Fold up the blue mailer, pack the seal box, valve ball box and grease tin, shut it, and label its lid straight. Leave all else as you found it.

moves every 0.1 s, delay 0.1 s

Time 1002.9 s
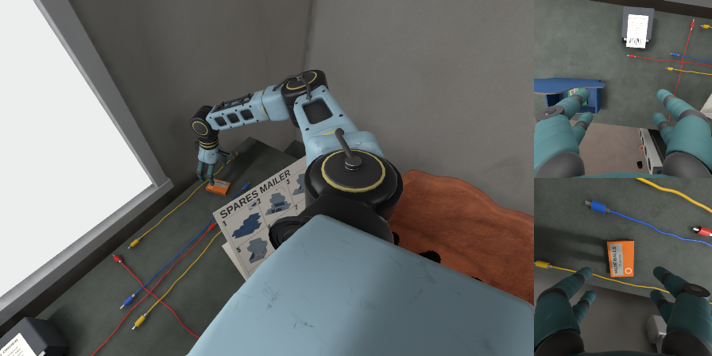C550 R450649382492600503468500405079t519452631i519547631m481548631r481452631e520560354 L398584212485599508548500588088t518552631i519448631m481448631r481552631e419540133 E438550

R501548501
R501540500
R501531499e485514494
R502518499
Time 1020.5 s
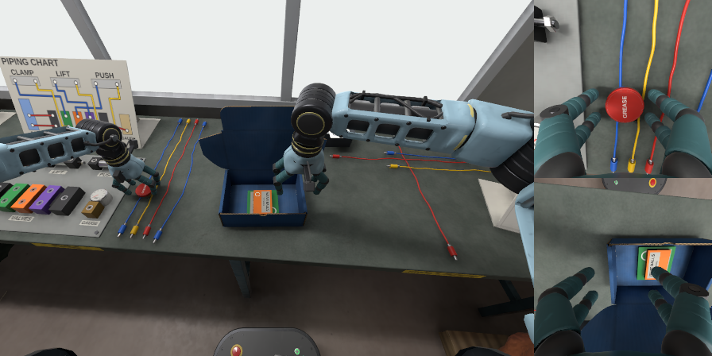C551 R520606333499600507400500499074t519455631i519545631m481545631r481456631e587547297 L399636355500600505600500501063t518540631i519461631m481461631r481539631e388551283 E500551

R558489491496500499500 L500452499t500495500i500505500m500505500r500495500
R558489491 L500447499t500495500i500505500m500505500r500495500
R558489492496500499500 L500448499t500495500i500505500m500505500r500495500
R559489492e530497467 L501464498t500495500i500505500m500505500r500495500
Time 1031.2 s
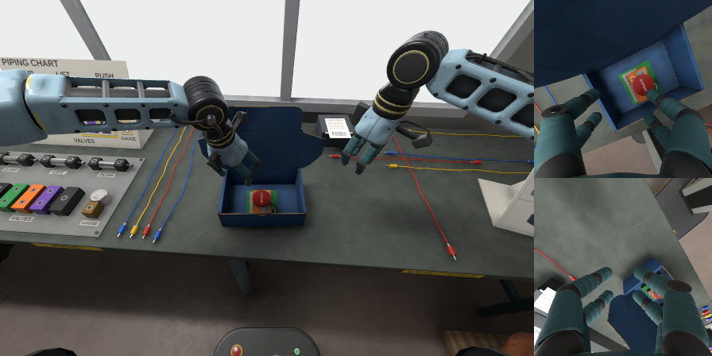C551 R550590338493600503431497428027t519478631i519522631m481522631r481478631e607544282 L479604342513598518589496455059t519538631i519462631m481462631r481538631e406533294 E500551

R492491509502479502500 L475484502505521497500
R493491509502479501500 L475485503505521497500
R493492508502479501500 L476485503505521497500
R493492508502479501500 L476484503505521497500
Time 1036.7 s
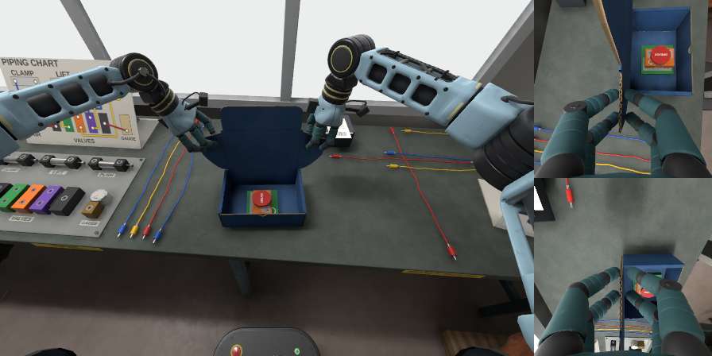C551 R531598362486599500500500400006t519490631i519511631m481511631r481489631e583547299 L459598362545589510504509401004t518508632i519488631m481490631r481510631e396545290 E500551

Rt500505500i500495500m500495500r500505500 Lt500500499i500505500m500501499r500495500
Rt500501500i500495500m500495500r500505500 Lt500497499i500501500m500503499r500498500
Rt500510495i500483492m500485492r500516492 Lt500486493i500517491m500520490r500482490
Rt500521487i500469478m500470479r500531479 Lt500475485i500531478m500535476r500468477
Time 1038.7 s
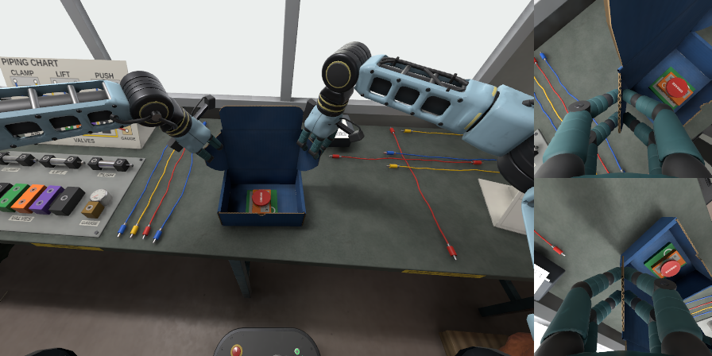C551 R527598355491599511427500432000t519494630i519506631m481506630r481494631e589546296 L462598355523589540575510435000t519505630i519493630m481493631r481505630e391536284 E500551

R495499495500523500500 L507500494500478499500
R495500495500522500500 L507500495500478499500
R494499496500522500500 L507499495500478500500
R494499496500522501500 L508499496500477500500
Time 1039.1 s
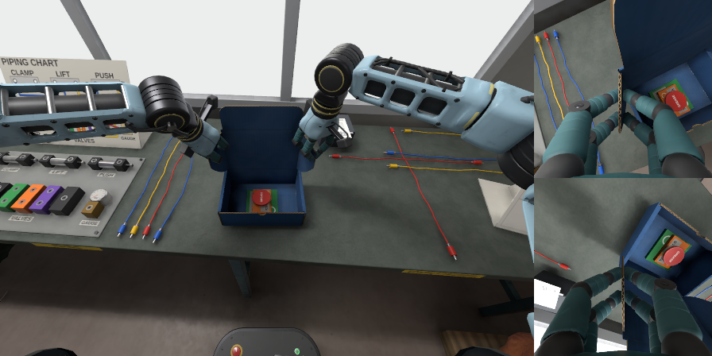C551 R526597354494599513413500452000t519494630i519506631m481506631r481494630e588544297 L464598354514589545589509454000t519505630i519493630m481493631r481505630e395534286 E500551

R494499496500523501500 L508499496500477500500
R494499496500523500500 L508499497501477499500e521491512
R494499497500522500500 L508499497501478500500e522492512
R493499498500522500500 L508499498500478500500
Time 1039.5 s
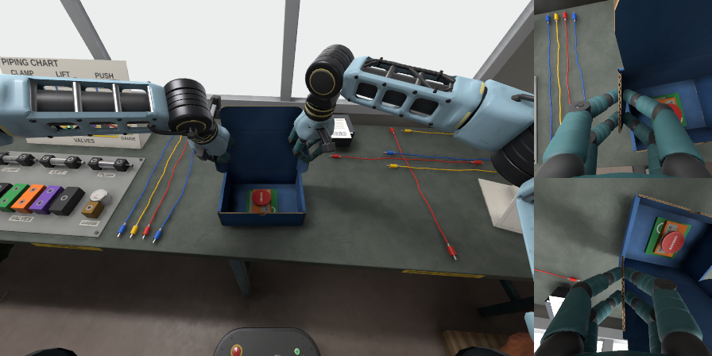C551 R523598352497599514403500478000t519494630i519506631m481506631r481494630e586544298 L467598353501589547598509481000t519505630i519493630m481493631r481505630e401531291 E500551

R493500499500522500500 L508499498500477500500
R494500498501522500500 L508500498501478499500
R496502492507516501500 L505503493507484499500
R498505486513509501500e513496494 L503505486513491499500
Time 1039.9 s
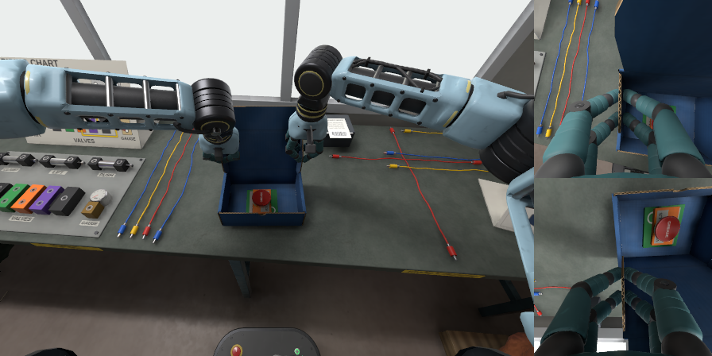C551 R520598352501599515400500508000t519494630i519506631m481506631r481494630e582543299 L470598352487588545599509511000t518505630i519493630m481493631r481505630e410529295 E500551

R500507481517504500500 L500508481518496500500
R501508480519501500500 L499509480519499500500
R502510481519499500500 L498511481519502500500t500473482i500538467m500541464
R502511482519497499500 L498513483519504501500
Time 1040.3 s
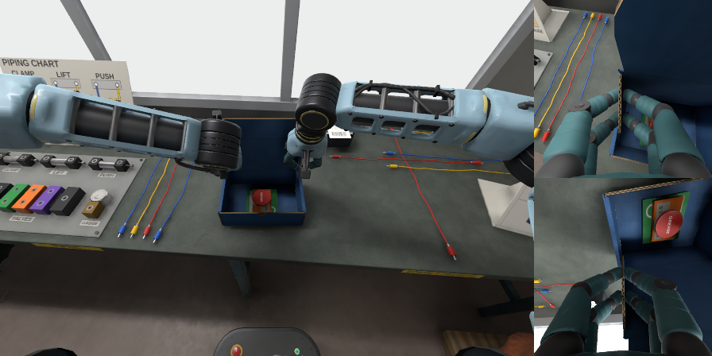C551 R520601347502593536401498512000t519494630i519506631m481507631r481495630e588542297 L470601347484576562598506517000t518505631i519493630m481493631r481505630e410529295 E500551

R503512483518495498500 L497514484518505502500
R503512484517493497500 L497513485517506502500
R503512486516493497500 L496513486516507503500e505508505
R503510488514493497500t500526483i500462467m500461467r500537469 L496512488514507503500e506508505
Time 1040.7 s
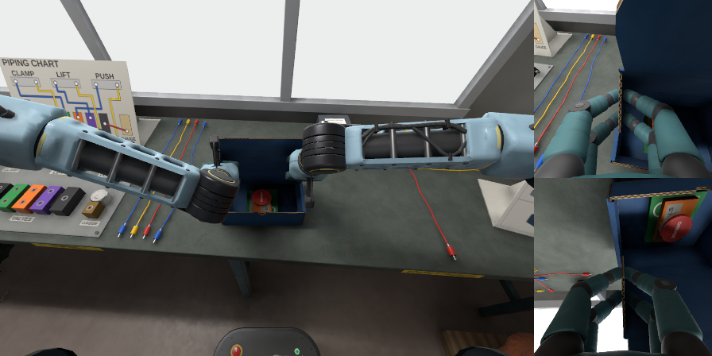C551 R521605342501583556400498504000t519494630i519506631m481507631r481495630e593544294 L469605342488560579599505512000t518505631i519493630m481493631r481505630e410532296 E500551

R502507492509495497500 L497508491509505502500e506506504
L499504495504502501500
hold
hold
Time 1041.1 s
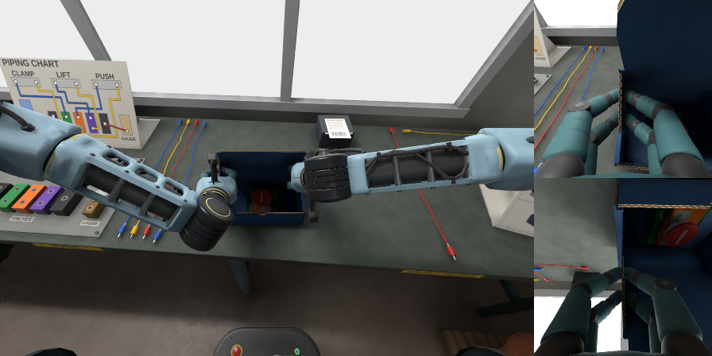C551 R521607339500577564400501499000t519494630i519506631m481507631r481494630e594546293 L469607340491551585600506506000t518505631i519493630m481493631r481505630e412533298 E500551

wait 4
R499498499
hold
hold
hold
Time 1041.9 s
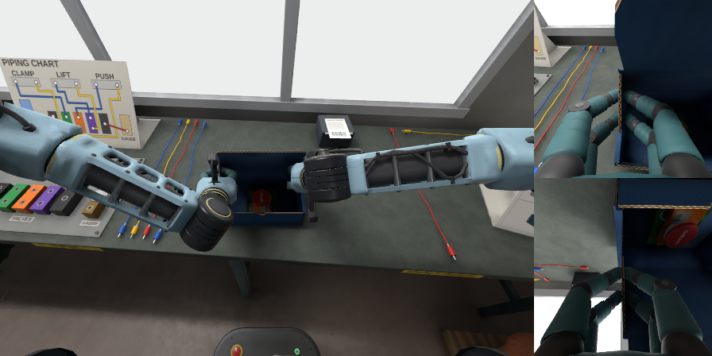C551 R521607339500577564400501499000t519494630i519506631m481506631r481494630e594546293 L469607340491551585600506507000t518505631i519493630m481493631r481505630e412534298 E500551

Lt500479487i500532477m500534475r500469477
Lt500492497i500512494m500513494r500488494
Lt500501500i500499500m500499500r500501500
Lt500503500i500497500m500497500r500503500
Lt500505500i500496500m500496500r500505500
Lt500516500i500485500m500486499r500516500
Lm500486498r500514500
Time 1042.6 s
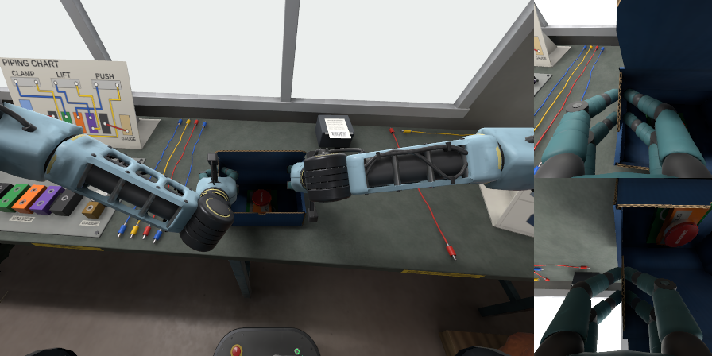C551 R521607339500577564400501499000t519494630i519506631m481506631r481494630e594546293 L469607340491551585600506507002t519508631i519490631m481489632r481508631e412534298 E500551

Lt500510500i500492500m500490499r500510500
Lt500502500m500497500
Lm500501500
L499497497
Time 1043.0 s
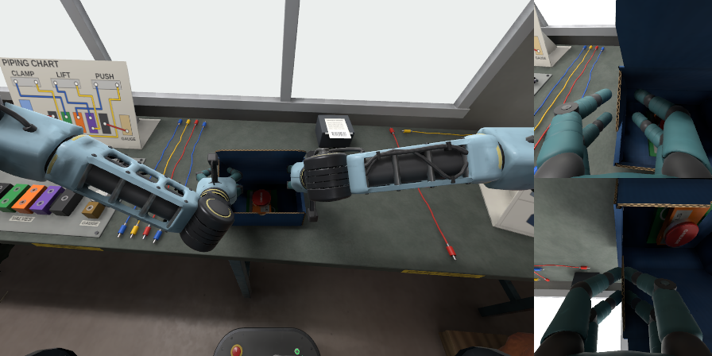C551 R521607339500577564400501499000t519494630i519506631m481506631r481494630e594546293 L469608340491551585600506507028t519522631i519478631m481477631r481521631e412534298 E500551

L499489490498499501500m500501500
L500479481497497502500
R500499498 L501472476495497502500
L498472475494496503500
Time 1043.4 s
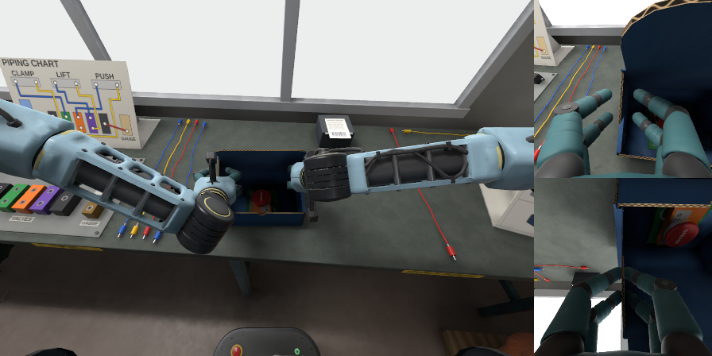C551 R521607339500577564400501499000t519494630i519506631m481506631r481494630e594546293 L468603335489553584599508508027t519521631i519478631m481478631r481522631e412532297 E500551

L485480482492493505500
L472489491489491508500
L466495500487492507500
L468497504487496504500
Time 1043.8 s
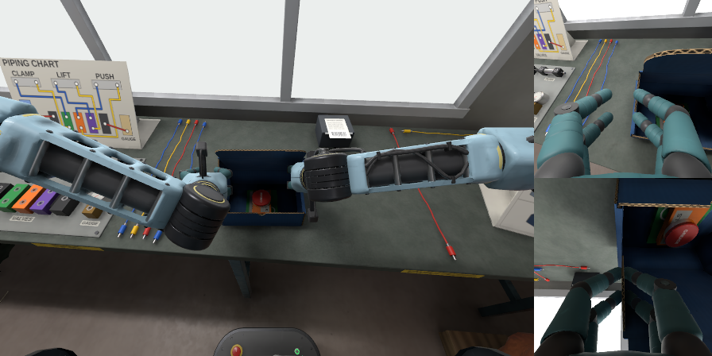C551 R521607339500577564400501499000t519494630i519506631m481506631r481494630e594546293 L464597330480560578598514514027t519521631i519478631m481478631r481522631e408526293 E500551

Rt500525484m500461466 L474497506487503499500
R500500498502501500500 L481497508487510495500
R500505495507501500500 L485496510488513492500
R500510492512500500500 L487496511488514491500
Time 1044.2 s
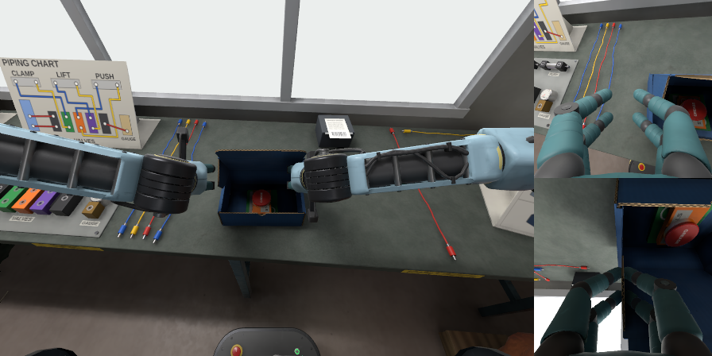C551 R521607339500576565400501499000t519494630i519506630m481506631r481494630e594546293 L453596333483574566598516507027t519521631i519478631m481478631r481522631e395527284 E500551

R500515490516500500500 L488496512489515490500
R500517489519500500500e492516506 L488496512489515490500e473520471
R500518489520500500500 L489496512489515491500e480519478
R500517490519500501500 L492497513488515491500
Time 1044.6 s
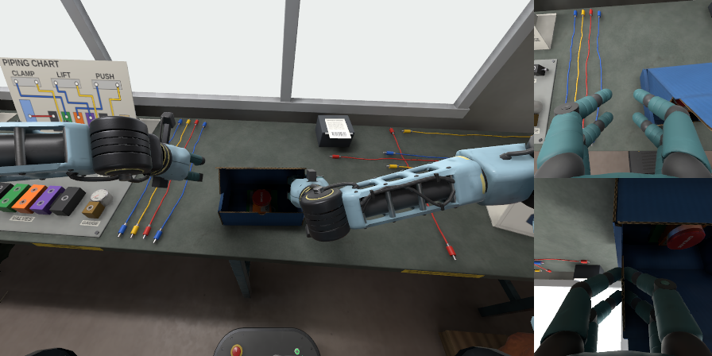C551 R521612336500562578400502499000t519494630i519506630m481506630r481494630e593550295 L449595337504583555599504487027t519521631i519478631m481478631r481522631e383532272 E500551

R500512493513500501500 L502498516488515493500
L513498519489516494500
R501502498 L528498523490516496500
L539500526490517497500
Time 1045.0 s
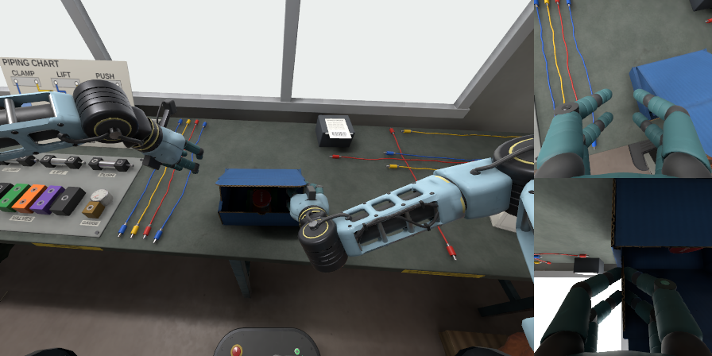C551 R521615335500550586400501499000t519494630i519506630m481506630r481494630e590556296 L451595343521590539595492468027t519521631i519478631m481478631r481522631e382535271 E500551

L548501528490517499500
L553501528491518499500
L555501528491517499500
L555502527492517499500
